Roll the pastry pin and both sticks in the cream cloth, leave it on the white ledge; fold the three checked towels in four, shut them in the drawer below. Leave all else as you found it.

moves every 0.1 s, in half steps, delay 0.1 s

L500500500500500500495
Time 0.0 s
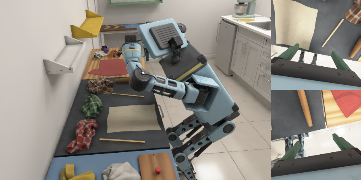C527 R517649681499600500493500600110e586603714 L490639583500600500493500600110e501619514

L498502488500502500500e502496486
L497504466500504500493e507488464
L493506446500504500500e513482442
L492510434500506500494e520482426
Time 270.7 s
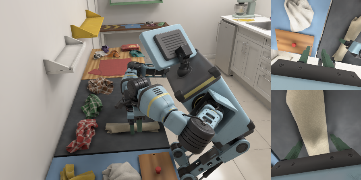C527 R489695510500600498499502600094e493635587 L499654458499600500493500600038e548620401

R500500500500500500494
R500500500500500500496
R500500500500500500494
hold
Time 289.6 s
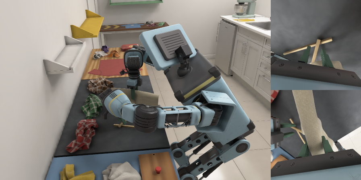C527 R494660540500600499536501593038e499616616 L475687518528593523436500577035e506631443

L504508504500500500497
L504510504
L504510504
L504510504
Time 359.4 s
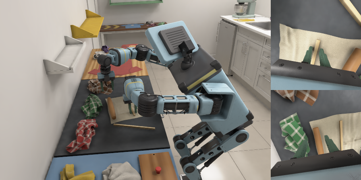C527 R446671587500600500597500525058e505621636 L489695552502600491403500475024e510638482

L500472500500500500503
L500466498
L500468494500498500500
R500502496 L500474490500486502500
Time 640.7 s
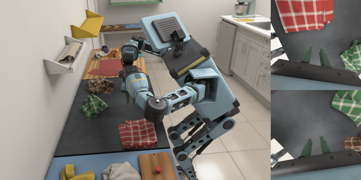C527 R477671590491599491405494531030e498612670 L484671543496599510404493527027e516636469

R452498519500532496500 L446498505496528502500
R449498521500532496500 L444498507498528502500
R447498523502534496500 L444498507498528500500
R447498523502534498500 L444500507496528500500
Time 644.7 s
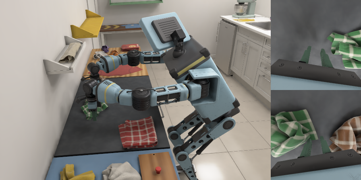C527 R422692607501600498469502595030e491633641 L429688531497600500492500600025e502638500

L459512523498502514500
L468514517500502508500
R500502500 L480516509500500506500
R500504500 L488516506
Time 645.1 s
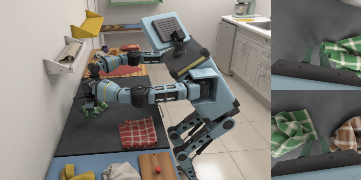C527 R422692607501600498469502595030e491633641 L422690536489599499493500600025e500639507

R500506498 L494516504
R500508500 L498514502
R500510500 L500512502
L500506502
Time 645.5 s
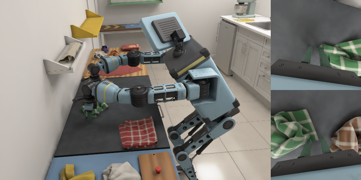C527 R422694607501600498469502595030e491634640 L421694536487599499493500600025e500641509

hold
L500500500
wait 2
R502500496 L500500504
R502500492 L500500510
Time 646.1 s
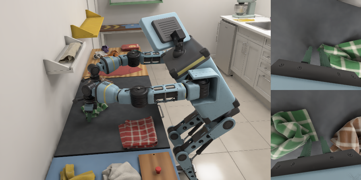C527 R422694606501600498469502595030e491634640 L421694537487599499493500600025e500641509

R504500490500500502500 L500500516
R504500488 L500500518
R504500488 L502500520
R504500486 L502500520500500498500
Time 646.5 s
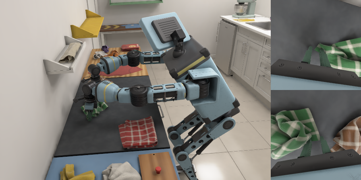C527 R423694604500600498469502595030e491634640 L421694541487599499493500600025e500641512

R502500490 L500500516
R502500494 L500500510
R502500496 L500500506
R500500498
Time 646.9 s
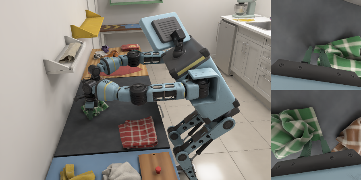C527 R424694602500600498469502595030e491634640 L421694543488599499493500600025e499641515

hold
hold
L502498502504500502500
L502498504508500502500
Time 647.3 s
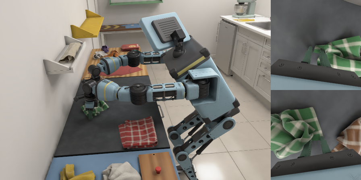C527 R423694602500600498469502595030e491634639 L421694543488599500493499600025e499641513

L502500504
L502500502502500500500
hold
hold
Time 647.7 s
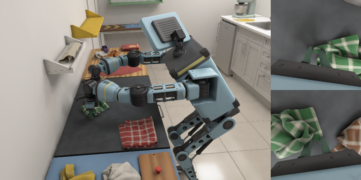C527 R423694602500600498469502595030e491634639 L421694544487599503493496600025e500641512

L500502500
R500504500 L500504500
R500508500 L498506500
R500508500 L498508500
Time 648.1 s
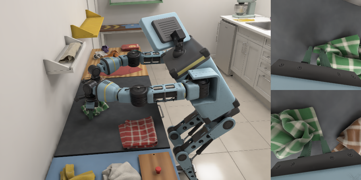C527 R423695602500600498469502595030e491634639 L421695544487599503493496600025e500641512

R500508500500500500497 L500508500
R500508500 L500510500
R500510500
hold
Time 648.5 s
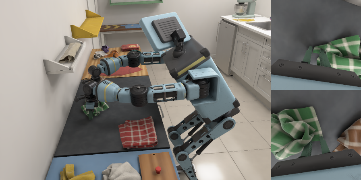C527 R424696602500600498469502595027e491635640 L421695544487599503493496600025e500642512

hold
hold
R500510500500500498497 L500510500500500498495
hold
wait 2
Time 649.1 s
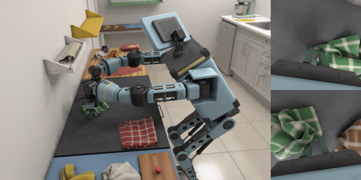C527 R424696602500600498469502595024e491635639 L421695544487599503493496600020e500642513

R500510500500500500496 L498512498498500500497
hold
L498510498
R500510502502500498500
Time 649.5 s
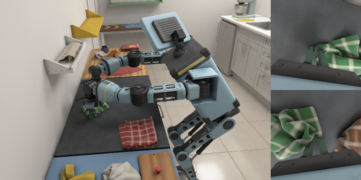C527 R424696602499600497469502595020e491635640 L421695544487599503493496600017e500642513

R500512502502500498496 L498512498500500500497
hold
R500510502 L500510496498500498497
hold
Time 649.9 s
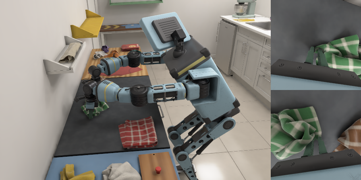C527 R424696602500600498469502595016e491635640 L421695544487599503493496600011e500641513

R498510502500500498496 L498512498498500500497
hold
L498512496500500500503
hold
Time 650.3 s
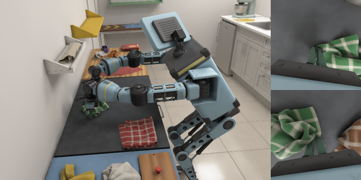C527 R423696602500600497469503595012e491635639 L421695544487599503493496600007e500642513

R500512500
R500510500 L500510498
hold
L498512498
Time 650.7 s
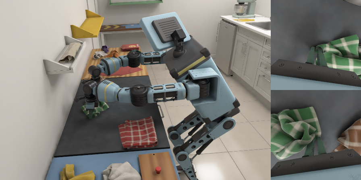C527 R423696602500600498469502595012e491635639 L421695544487599503493496600010e500642512

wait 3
R500512500
hold
hold
R500510500
hold
hold
L500510498
hold
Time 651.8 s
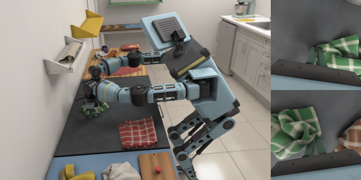C527 R423696602500600498469502595012e491635639 L421695544487599503493496600010e500642512

L498512498
hold
hold
R500512500
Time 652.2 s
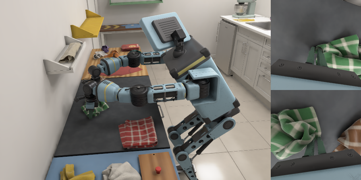C527 R424696602500600498469502595012e491635639 L421695544487599503493496600010e500642512

hold
hold
R500510500
hold
hold
L498510498
R500512500
hold
R500510500
L498512498
hold
hold
R500512500
hold
hold
R500510500
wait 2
L500510498
R500512500
L498512498
R500510500
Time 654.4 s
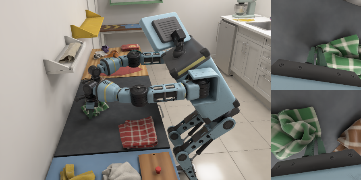C527 R424696602500600498469502595012e491635639 L421695544487599503493496600010e500642512

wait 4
R500512500
R500512500502500500497 L498510498498500500497
R500510500502500500505 L498512498498500500506
R500510502500500498500
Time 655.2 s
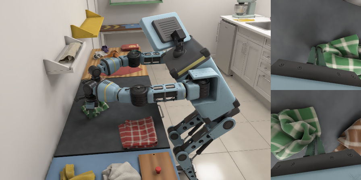C527 R424696602499600498469502595008e491635640 L421695544487599503493496600006e500642512

hold
R498512502500500498497 L500512498500500498497
hold
R500510500502500500505 L498510500500500500505
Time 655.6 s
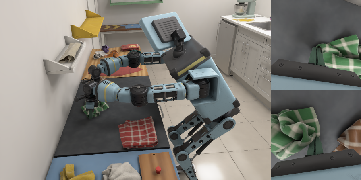C527 R423696602500600497469502595002e491635639 L421695544487599503493496600002e500642513

L498512500
R500512500500500498495 L498512500500500500495
hold
R500510500
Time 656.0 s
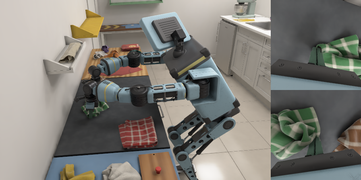C527 R423696602500600498469502595002e491635639 L421695544487599503493496600002e500642512

hold
hold
L500510500
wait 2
R506504502502502500500 L510504500496500498500
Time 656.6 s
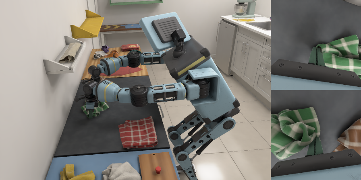C527 R424696602500600498469502595002e491635639 L421695544487599503493496600001e500642512

R514496502504504500500 L522496499494500498500
R522486503502504500500 L530484499494500498500
R528476501500506502500 L538474499
R532470501498506506500 L546472501500498500500
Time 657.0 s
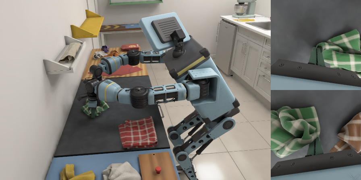C527 R428693602499600500473500596002e491632647 L427692544488599499493500600001e501640504

R538468501496506508500 L550470499504498502500
R544466501494508510500 L554468499506498502500
R550464501494508510500e512462564 L558466499
R552460501494506510500 L560464501504498502500
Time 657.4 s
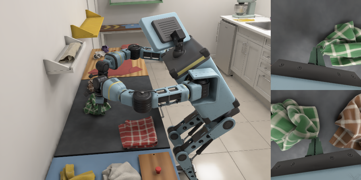C527 R438685602491600496478502598002e493624662 L439685543486599502492497600001e505639490

R550460501494506510500 L560460501506496502500
R548458501494508508500 L556458501506498502500
R548454501494506508500 L552456501506500502500
R550448503492504506500 L554448501506500504500
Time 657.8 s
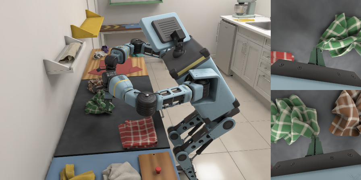C527 R449675603483598492482505598002e497618673 L452675543483598505490493599001e509636480

R552444503492506504500 L556442503506498504500
R552438503492506504500e525464535 L556438503506498506500
R552436503492504504500e525464531 L556436503506500506500
R552436503492504502500e525470531 L552434503508500504500
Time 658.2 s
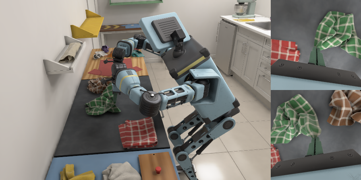C527 R462660604479597486486511598002e503611681 L466660544477597510490487599001e514631473

R548440503492504502500e525472527 L550438503508500504500
R542444503492504504500 L544442503506500504500
R536448503492504504500 L538450503506500504500
R528458503492504504500 L528458503508500506500
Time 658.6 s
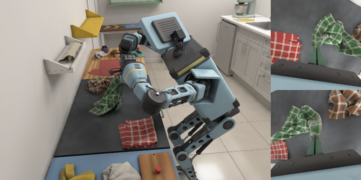C527 R471649604476595482488516598002e508605687 L475649544474595514490483598001e517626470

R520472500492504504500 L520470502506500506500
R510486500 L510484502
L502496502502500500500
hold
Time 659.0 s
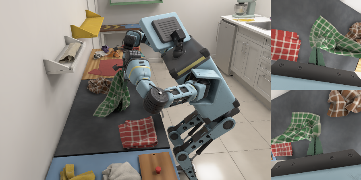C527 R473645605474594479490519598002e510604689 L477645545471594517491480597001e518624469

hold
hold
hold
hold
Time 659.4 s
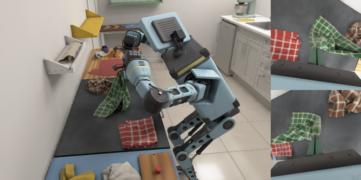C527 R473645605474594479490519598002e510604689 L477645545472594517491479597001e518625468

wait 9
R502480500496502502500 L502482500502500504500
R504460500492504504500e506498508 L506460498506500506500
R508444500492504504500e504500506 L508444498508500506500
R510436502492502504500e506494504 L508436496506500506500
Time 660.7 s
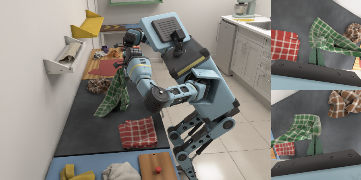C527 R474637605471593475491523597002e511604690 L478637544468593520492476597001e519622468

R510426502492502504500e502496500 L510426496506500504500
R510420502492502504500 L512418496506500506500
R512420502492502504500 L512418496506500506500
R512416502492504504500e506480492 L512418496506500506500
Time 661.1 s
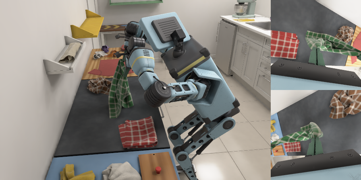C527 R477620605468590470492529595002e513601690 L481620544464590524493471596001e521614469

R512420502492502502500e498488488 L512420496508502506500e512462504
R514424500492500502500 L514424496510502504500e514464502
R514422502490500500500 L514422494510500502500
R516418502488500500500 L516418496510502500500
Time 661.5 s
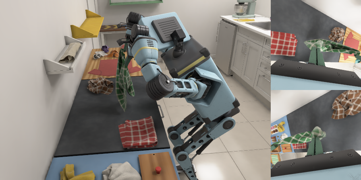C527 R480602606467587465492535593002e513597687 L484602542462587530495465594001e523606470

R518416502488498500500 L518416496512502500500
R518418502488498498500 L518416496512502500500
R518422502488498498500 L518422496512502502500
R516430502488498500500e514472488 L516430498512502502500
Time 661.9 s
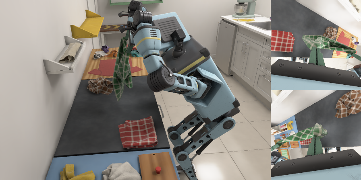C527 R484584607468584456491543590002e516590684 L488584542462584539497457590001e525598474

R514444500488498500500e514480494 L512444496512502500500
R510460498488498500500e508488496 L510460498512502500500
R504480500 L504480500
R500494500 L500494500
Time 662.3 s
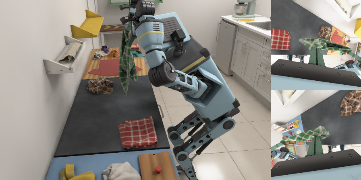C527 R486575607469581450490550586002e518587683 L490575541463581545498450587001e526595475

hold
hold
L500500500
hold
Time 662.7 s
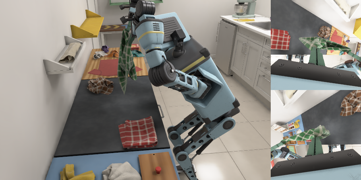C527 R486575607469581450490550586002e518587683 L490575541463581545498451587001e526595475

hold
hold
hold
hold
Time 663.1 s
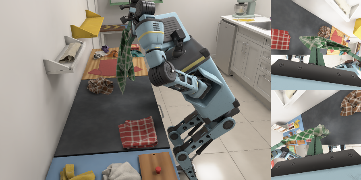C527 R486575607469581450490550586002e518587683 L490575541463581545498451587001e526595475

hold
hold
hold
hold
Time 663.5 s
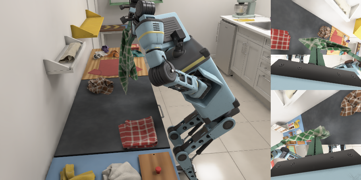C527 R486575607469581450490550586002e518587683 L490575541463581545498451587001e526595475

hold
hold
hold
hold
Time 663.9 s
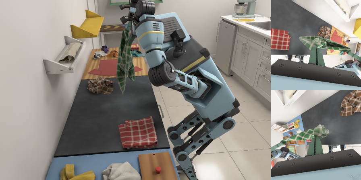C527 R486575607469581450490550586002e518587683 L490575541463581545498451587001e526595475

hold
hold
hold
hold
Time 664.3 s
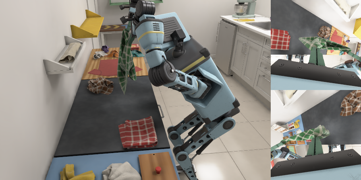C527 R486575607469581450490550586002e518587683 L490575541463581545498451587001e526595475

hold
hold
R502506510502492502500 L496508492500504500500
R505514520504486504500 L490516484500508498500
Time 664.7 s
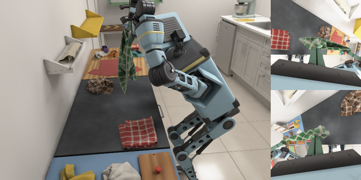C527 R486575608470581450488549586002e518588684 L490575541463581545499451587001e526595475

R507522528504484504500 L487522476500510498500
R509528534504484504500 L483526470500510498500
R513532540502482504500 L481532466500508498500
R513534544504482504500 L479534463500508500500
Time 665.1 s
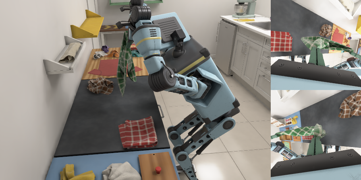C527 R488581615473581448475546585002e518594691 L486581534468582548504451587001e526601470

R513534546504484504500 L479536459500508500500e513526468
R513536546504484504500 L479536459500508498500e521520467
R513536546504482506500 L479536459498510498500e519516472
R513534544504482504500 L479534461498510498500e508522480
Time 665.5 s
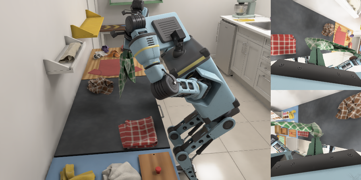C527 R491589625476582447463542583002e521603701 L481589526472582550510451587001e529606464

R511530540504484504500 L479532465500508500500
R509526536506484504500 L483528470500508500500
R509520528506484504500 L489520476500508498500
R508514518504484504500 L492514484500508498500e506502494
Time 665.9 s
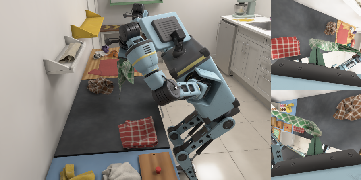C527 R493595633479583448451538579002e524608707 L478595519476582552515451586001e529611461

R504508510502490504500 L496508492
hold
hold
hold
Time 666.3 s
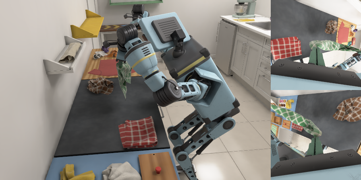C527 R494596634480583448447536577002e524610707 L477596518477582552516451585001e530611461

hold
hold
hold
hold
